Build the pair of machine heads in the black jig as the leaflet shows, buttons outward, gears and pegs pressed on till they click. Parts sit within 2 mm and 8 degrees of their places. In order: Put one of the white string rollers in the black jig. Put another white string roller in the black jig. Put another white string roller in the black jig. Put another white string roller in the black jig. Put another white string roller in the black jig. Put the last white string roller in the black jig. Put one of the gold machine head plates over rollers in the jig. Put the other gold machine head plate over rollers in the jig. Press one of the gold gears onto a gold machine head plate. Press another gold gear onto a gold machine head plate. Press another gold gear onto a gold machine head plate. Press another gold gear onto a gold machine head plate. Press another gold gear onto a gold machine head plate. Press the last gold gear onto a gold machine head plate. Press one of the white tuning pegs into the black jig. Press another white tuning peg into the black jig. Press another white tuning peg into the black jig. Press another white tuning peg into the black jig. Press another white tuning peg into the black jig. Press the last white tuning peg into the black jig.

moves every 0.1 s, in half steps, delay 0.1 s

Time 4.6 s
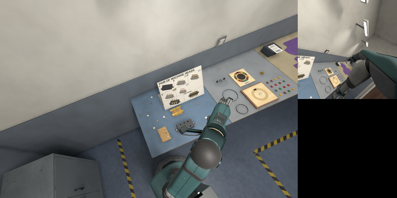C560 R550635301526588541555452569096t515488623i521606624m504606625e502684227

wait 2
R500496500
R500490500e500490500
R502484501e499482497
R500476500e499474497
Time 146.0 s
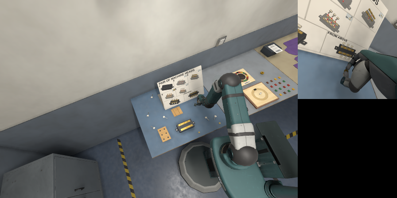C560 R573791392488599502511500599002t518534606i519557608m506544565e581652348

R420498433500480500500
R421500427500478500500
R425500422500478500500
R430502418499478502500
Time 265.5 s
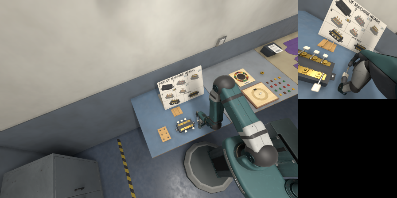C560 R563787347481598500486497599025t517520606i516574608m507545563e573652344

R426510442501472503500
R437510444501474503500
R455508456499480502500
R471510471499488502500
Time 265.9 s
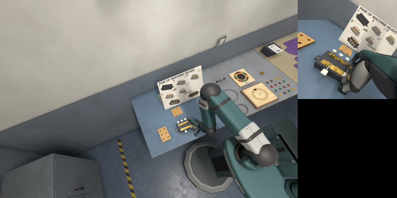C560 R549789335480598496466497594025t517520606i516574608m507545563e557656337

R484510485499494502500
R493510493
hold
hold
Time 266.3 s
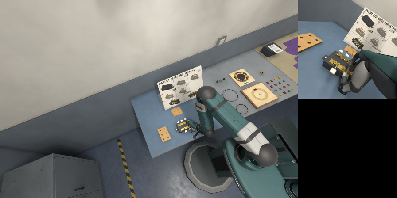C560 R546791332480598495463497593025t517520606i516574608m507545563e552659334

hold
R500506500
R500510500499502502500
R500510500
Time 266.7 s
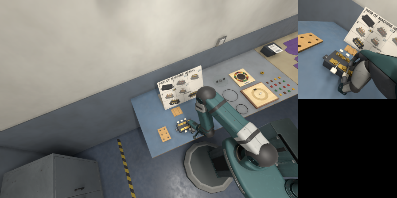C560 R546792332480598495463497593025t517520606i516574608m507545563e552660335

R500508500
R500506500
R498504499
R497504498500498500500
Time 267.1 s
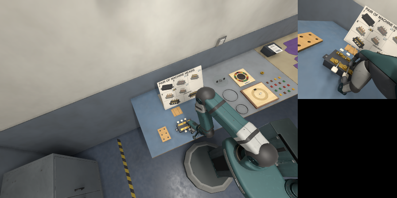C560 R545793332479598495463497593025t517520606i516574607m507545563e551661335

R495504497
R495504497498498499500
R497504498
hold
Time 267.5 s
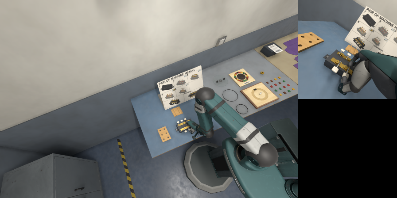C560 R545794332480598495462497593024t517520606i516573607m507545563e551661334

R502502501500502500500
hold
R503502499
hold
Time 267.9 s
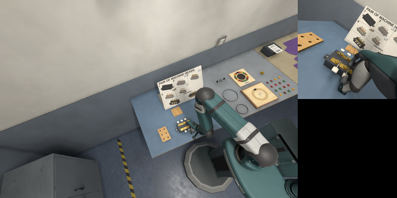C560 R545794332479598495463497593024t517520606i516574607m507545563e551661335

hold
hold
hold
R503498502
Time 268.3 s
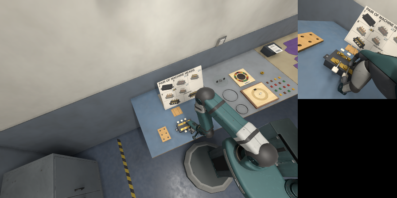C560 R545794332479598495463497593024t517520606i516574607m507545563e551661335

R508496503500502500500
R506498502
R503502499
R498504499
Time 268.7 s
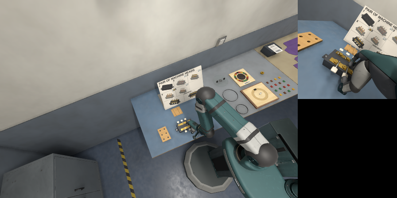C560 R546794332479598495464497593024t517520606i516573608m507545563e552661335

R497504498t500503499m500500501
R495504497500498500500
R492502497t500504499
R492504497498498499500
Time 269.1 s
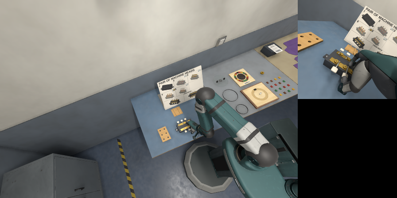C560 R545794332479598495463497593024t517520606i516574607m507545564e551662335

R492504497i501495499m500500499
R496502499
R499502502
R502502501
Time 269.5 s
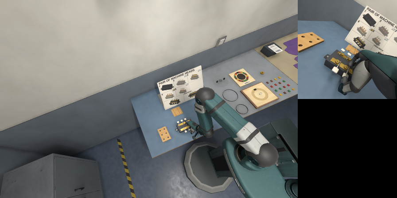C560 R545794332480598494462498593024t516520606i517574607m507545563e551661334

hold
hold
R502506501500500500500t500506499i500494499
R502508501t501511497i502488496m500500501
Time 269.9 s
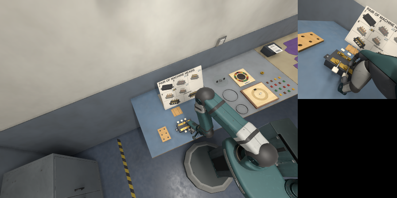C560 R545794332480598494462497593024t517520606i517574607m507545563e551661334

R502512501t501517495i502483494
R500514500t501518495
R500516500
R500518500t500518494m500500499
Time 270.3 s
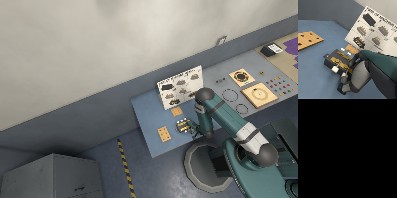C560 R545795332479598495462497593025t518519607i517573606m507545564e551662335

R500518500
hold
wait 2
R500510500
R502502501497502501500
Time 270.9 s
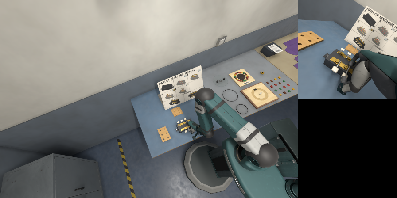C560 R545795332480598495462497593025t518519607i517573605m507545563e551663335

R502496501
R502490501
hold
Ri503483492
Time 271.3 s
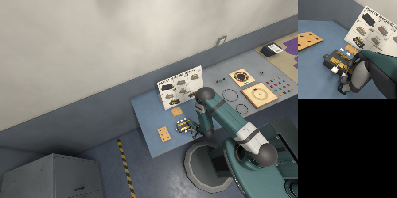C560 R545793332480598495463497593024t517520607i516573608m507545563e551661335

R502498501500500500500
hold
hold
R500504500
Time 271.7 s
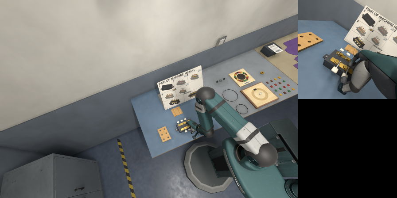C560 R545793332480598495463498593024t517520608i516573608m507545563e551661335

R500508500t500514496i502487495
Rt500505499i501495499
R502504501t500499500i500501500
Rt498497500i499504500
Rt499495500i499506500
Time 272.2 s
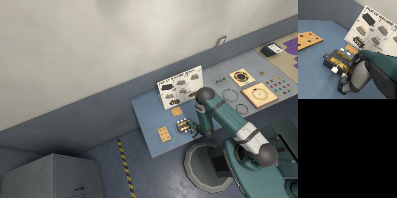C560 R545794332480598495463497593025t518519608i517573607m507545563e551662335

Rt498494501i498507502m500499505
Rt499497501i499504502m500498507
Ri500501501m500499509
Rt500501500
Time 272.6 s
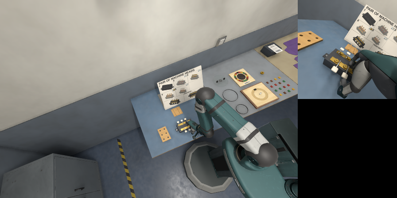C560 R546795332480598495463497593033t516513608i515580609m507543567e551662335

Rm500501504
hold
hold
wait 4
R500478500
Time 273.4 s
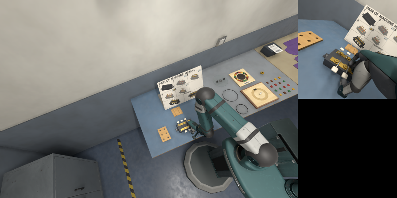C560 R546795332480598495463497593033t516514608i516580609m507544574e551662335

R504456505501500498500
R516446520503498492500
R527442535504496486500
R538442547506494480500
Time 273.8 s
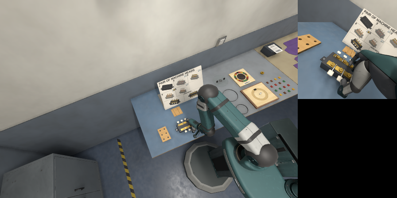C560 R548785335484599496462497593033t516514608i516579609m507544574e557648334

R545448551507492478500
R540460541505494482500
R529472529502496487500
R518482517501498491500
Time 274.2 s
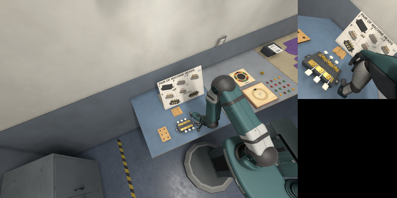C560 R557775345497600499457499590032t516514608i516579609m507544574e568635334

R511490509501498496500
R507496504
hold
hold
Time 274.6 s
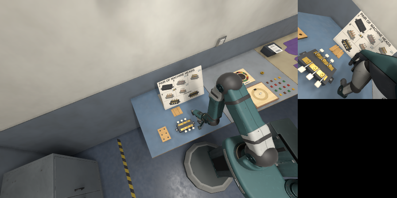C560 R559773347500600500456500590032t516514608i516579609m507544574e570633333

hold
hold
hold
hold
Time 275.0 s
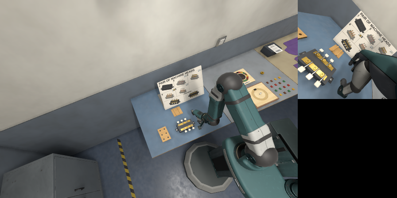C560 R559773347500600500456500590032t516514608i516579609m507544574e570633333

hold
hold
hold
hold
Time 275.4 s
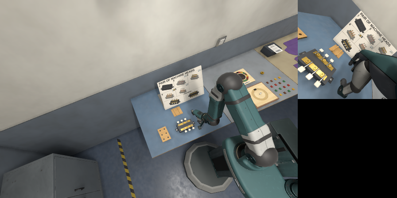C560 R559773347500600500456500590032t516514608i516579609m507544574e570633333

done
